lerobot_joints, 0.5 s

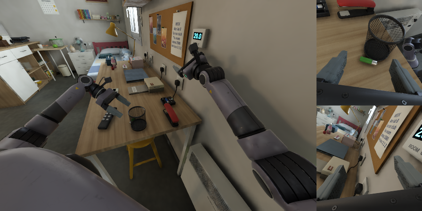R joints 70 -17 -38 50 -156 24 -30, 680 160 1033, 76 65 0, 51 -60 62, 94. L joints 23 58 -1 84 -71 94 -69, 444 382 828, 19 -78 -60, -97 -25 2, 84. Torso joints 232. Camera 137 38 1171, 72 35 -60, 43 -90 0
{"right_j1.pos": 70.0, "right_j2.pos": -16.6, "right_j3.pos": -37.9, "right_j4.pos": 50.3, "right_j5.pos": -155.9, "right_j6.pos": 24.0, "right_j7.pos": -30.1, "right_grip.pos": 100, "left_j1.pos": 22.6, "left_j2.pos": 57.9, "left_j3.pos": -1.2, "left_j4.pos": 83.7, "left_j5.pos": -71.3, "left_j6.pos": 93.9, "left_j7.pos": -69.0, "left_grip.pos": 90, "t1.pos": 232.4}

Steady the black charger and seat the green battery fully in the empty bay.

{"right_j1.pos": 70.0, "right_j2.pos": -16.6, "right_j3.pos": -37.8, "right_j4.pos": 50.3, "right_j5.pos": -155.8, "right_j6.pos": 24.0, "right_j7.pos": -30.1, "right_grip.pos": 100, "left_j1.pos": 32.5, "left_j2.pos": 54.4, "left_j3.pos": -12.7, "left_j4.pos": 74.0, "left_j5.pos": -70.1, "left_j6.pos": 102.7, "left_j7.pos": -83.1, "left_grip.pos": 90, "t1.pos": 231.8}
